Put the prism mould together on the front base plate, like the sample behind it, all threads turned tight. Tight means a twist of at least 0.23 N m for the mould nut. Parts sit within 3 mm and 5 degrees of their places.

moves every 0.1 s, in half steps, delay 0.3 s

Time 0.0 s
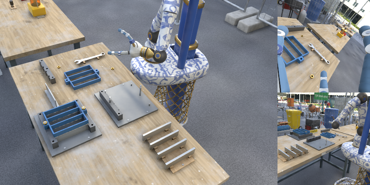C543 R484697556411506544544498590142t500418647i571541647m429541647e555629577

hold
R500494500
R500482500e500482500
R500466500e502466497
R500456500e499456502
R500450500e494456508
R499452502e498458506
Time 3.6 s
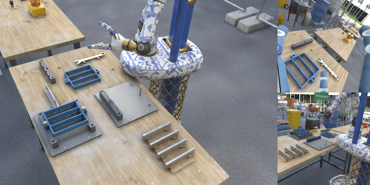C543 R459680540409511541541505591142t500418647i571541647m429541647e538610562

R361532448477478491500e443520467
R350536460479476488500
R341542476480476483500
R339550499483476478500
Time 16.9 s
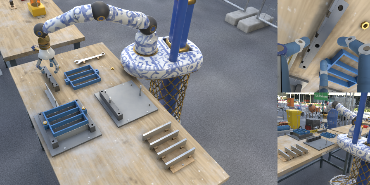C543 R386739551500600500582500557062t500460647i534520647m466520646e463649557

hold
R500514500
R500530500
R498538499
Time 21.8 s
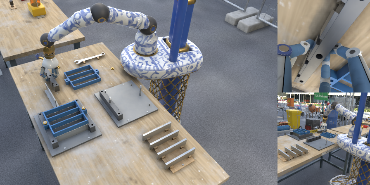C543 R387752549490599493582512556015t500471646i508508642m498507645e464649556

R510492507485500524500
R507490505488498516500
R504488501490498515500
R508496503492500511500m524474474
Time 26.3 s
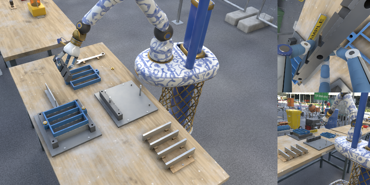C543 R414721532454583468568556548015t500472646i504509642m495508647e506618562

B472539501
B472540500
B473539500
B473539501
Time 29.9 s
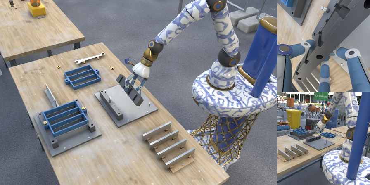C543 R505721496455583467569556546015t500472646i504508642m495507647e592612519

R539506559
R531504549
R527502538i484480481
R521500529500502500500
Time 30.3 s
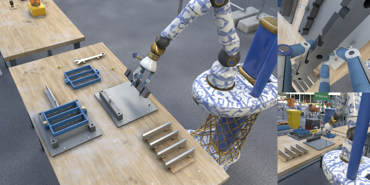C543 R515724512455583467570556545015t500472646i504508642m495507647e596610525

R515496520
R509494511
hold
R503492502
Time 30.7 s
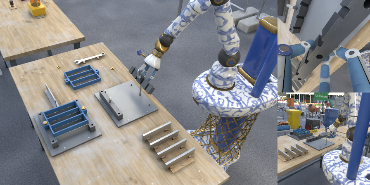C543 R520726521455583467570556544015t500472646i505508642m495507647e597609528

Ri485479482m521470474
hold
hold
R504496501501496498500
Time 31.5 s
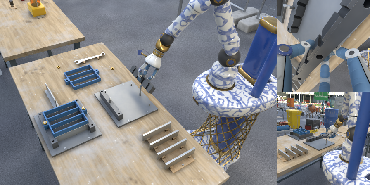C543 R521727522456584468571554545015t500472646i505508642m495507647e596609528

R501500498510498485500
R498498499512500484500
R498496499512500484500
R498496499509500484500
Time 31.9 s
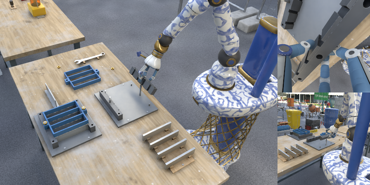C543 R522729523461587469569549553015t500472646i505508642m495507647e595610528

R500496500508500486500
R500494500507502490500
R500494500507502493500
R502494501505500493500
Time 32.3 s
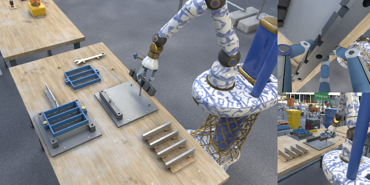C543 R522731522474594477575535556015t500471646i505508642m495506647e591612522

R500494500505500493500i486480483m521472476
R500496500505500493500
R500496500503500495500
R502494501502500497500
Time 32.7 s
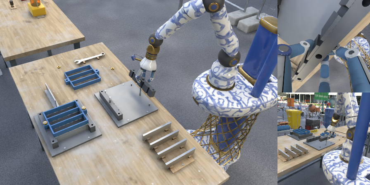C543 R521732522481596482577526557014t500470646i505507642m495506646e589613518

hold
hold
R503492500502502497500
R501492498505504493500
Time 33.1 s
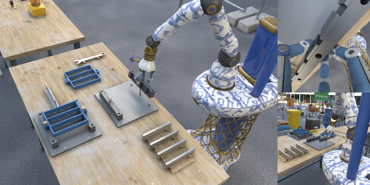C543 R521733522485598485579521558014t500470646i505506642m496505646e587615516

R500496497507504490500
R498496499507502490500
R498500499507500490500
R498504499507500490500
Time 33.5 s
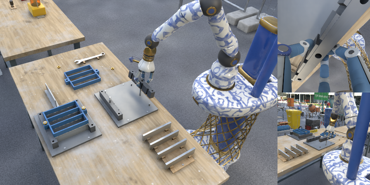C543 R521733522488599488580517558014t500469646i505506641m496505646e586616514

R500508497506500492500
R498510499503500495500t499533483i486480483m520474477
R498512499502500497500
R500514500502500497500
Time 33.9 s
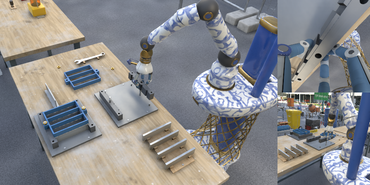C543 R520735521497600494582506557014t500469646i505506641m496505646e582619509

R498514499502500497500
R500510500
R500504500
R500500500
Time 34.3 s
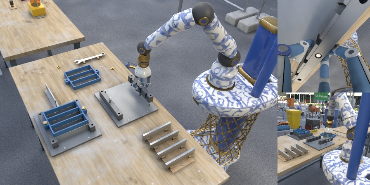C543 R520741521501600497582501557014t500469646i506506641m496505646e578623507

hold
hold
hold
R501490498
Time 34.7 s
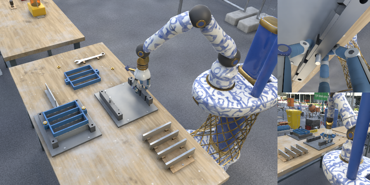C543 R520744521502600497582499557014t500469646i506506641m496505646e575625506

R500492500500502500500
R500496500
R500498500
R500498500
R500498500
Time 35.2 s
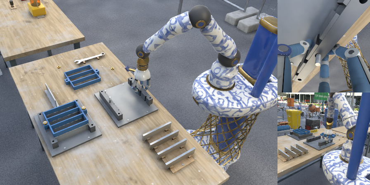C543 R520745521503600498582499557014t500469646i506506641m496505646e575626506

R500500500t499533483i487480484m519474478
R500502500
R500502500
R500500500
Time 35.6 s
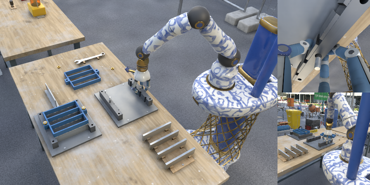C543 R520746521503600498582499557014t500469646i506506641m496505646e574626506

R500500500
R500498500
R500496500
hold
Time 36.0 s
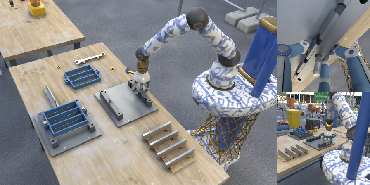C543 R520749521503600498582499557014t500469646i506506641m496505646e573628506

hold
R500504500t500518493i492491493m512488490
Rt500501500i499500500m501500500
Rt500499500i501500500m499500500
Rt500498500i501500500m498500500
Rt500498500i502500500
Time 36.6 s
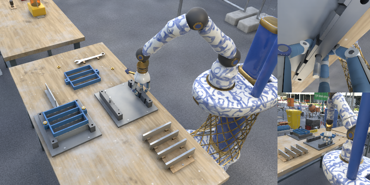C543 R520749521502600497582500557014t500469646i505506641m496505646e572628506

Rt500497500i503500500m498500499
Rt500491500i516506503m489504499
Ri523509504m480508499
Rt500495500m477510500
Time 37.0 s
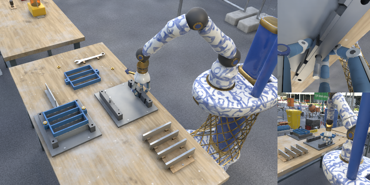C543 R520750521502600497582500557020t500467646i507508642m493507647e572628506

Rt500501500i510504502m485507500
Rt500503500m494503501
Rt500504500i500500501
Rt500504500
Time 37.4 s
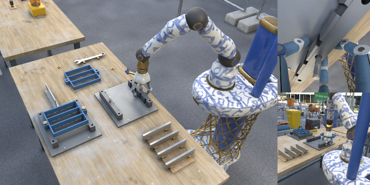C543 R520750521502600497582500557049t500459647i526515645m477514646e572628506

Rt500505500
Rt500504500
R500484500t500503500
R500456500
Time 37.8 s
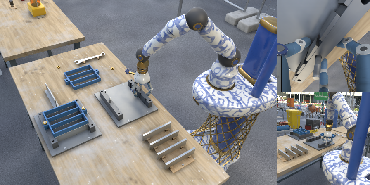C543 R520750521502600497582500557053t500463647i529517647m471517647e572628506

R502424497500496503500t500505500i495497500m505497500
R504398488501490506500
R512402469500480514500t500505500i495497500m505497500
R519430445498466528500i496498499m504498499
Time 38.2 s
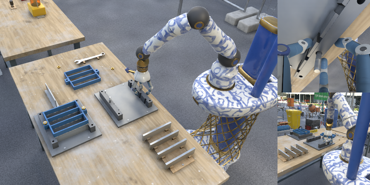C543 R520745521502600497582500557050t500467647i529516647m471517647e575626506

R525464427499454536500t500508498i489494496m511494496
R525492420505448535500t500501500i499500500m501500500
R525508412506442529500i502501501m498501501
R528514409508440523500
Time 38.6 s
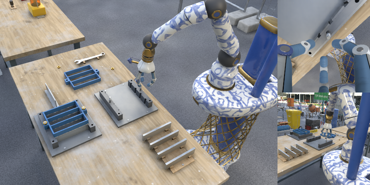C543 R522726514490599496572510569038t500472647i523513647m477514647e592613508

R527518406510440517500
R529520403511438508500
R527524404511440505500
R527526404511438505500
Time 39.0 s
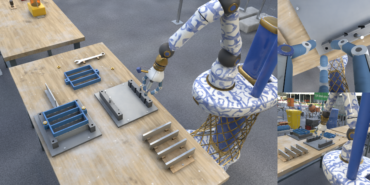C543 R527726495470595492533518593035t500474646i522513646m478513647e602609508

R526526408513440506500
R526528408511442508500
R522526420507450507500
R516518443504462505500
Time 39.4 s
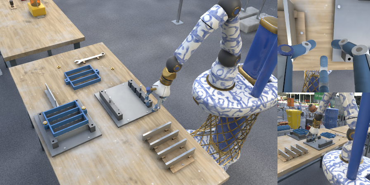C543 R533732473470594487486509599036t500473646i523513647m478513647e601611501

R509510467503478502500
R504504488502492501500
hold
hold
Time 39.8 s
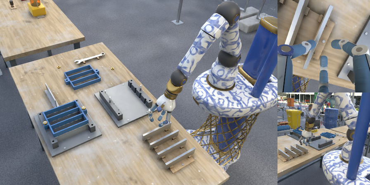C543 R537737455471594482450501586036t500473646i523513647m478513647e599615494

hold
R497520498
R495538494
R495544494
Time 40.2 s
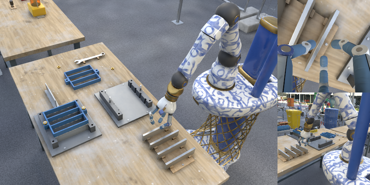C543 R538738454471594482447499585036t500473646i523513647m478513647e599615493

R498538499
R500522503
hold
hold
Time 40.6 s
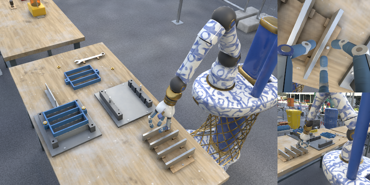C543 R537745453471594482447499585036t500473646i523513647m478513647e594619489

Rt500502500i497499500m503498500
Rt500508500i493496500m507496500
Rt500512500i489494500m511494500
Rt500512500i489494500m511494500
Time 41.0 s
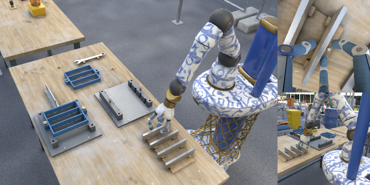C543 R537748453471594482447500585036t500473646i523513647m478513647e593620488

Rt500503499i495497498m505497498
R500500500t500509494i487492491m513492491
Rt500517489i480487484m520487484
Rt500522486i478486482m522486482
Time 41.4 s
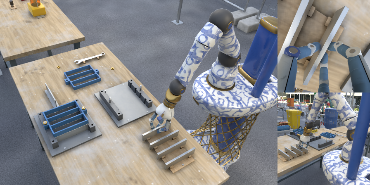C543 R537748453471594482447500585014t500484647i513508647m488508647e593620488

Rt500525484i480486483m520485483
Rt500526483i480485483m520485482
Rt500526484i476484479m524484479
Rt500525484
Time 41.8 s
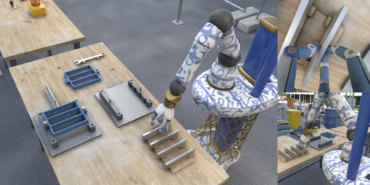C543 R537748453471594482447500585004t500485645i506505642m494505642e592620488

hold
R500496500
R500494500m524484478
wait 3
R500472503
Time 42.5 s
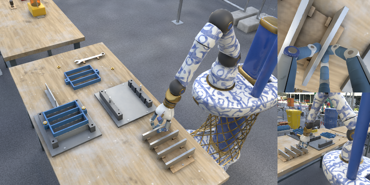C543 R537748453471594482447500585004t500486645i505506642m495506642e593620488

R496448509
R479440534
R458442559
R446450572
